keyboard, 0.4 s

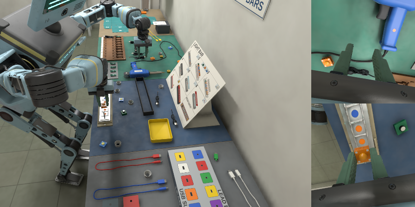R -223 679 761, 0 100 0, 99 0 16, 25. L -57 683 1257, -1 100 -1, -99 -1 -16, 36. Base. Camera 770, 3 66 75, 100 -4 0

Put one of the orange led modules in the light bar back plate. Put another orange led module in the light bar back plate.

R> x6 L> d48 f4 w76
